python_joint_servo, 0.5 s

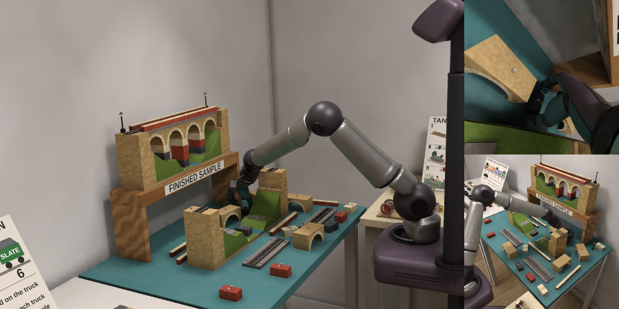R joints -23 44 -40 85 5 24 5, 665 -110 30, -9 -33 -94, 97 -26 0, 58, tips 15 10 124, 24 83 125, 6 83 125, -10 40 66, -22 39 60. Torso joints 531. Camera -161 1477 643, 46 -86 -23, -88 -46 -6
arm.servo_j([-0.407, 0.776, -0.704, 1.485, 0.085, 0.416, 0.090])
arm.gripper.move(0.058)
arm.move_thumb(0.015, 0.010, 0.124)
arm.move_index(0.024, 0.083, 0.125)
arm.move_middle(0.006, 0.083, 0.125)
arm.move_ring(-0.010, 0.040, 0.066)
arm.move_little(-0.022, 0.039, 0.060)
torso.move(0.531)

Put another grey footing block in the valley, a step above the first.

arm.servo_j([-0.404, 0.792, -0.699, 1.492, 0.088, 0.395, 0.095])
arm.gripper.move(0.033)
arm.move_thumb(0.015, 0.019, 0.125)
arm.move_index(0.024, 0.075, 0.125)
arm.move_middle(0.006, 0.075, 0.125)
arm.move_ring(-0.010, 0.040, 0.065)
arm.move_little(-0.021, 0.039, 0.060)
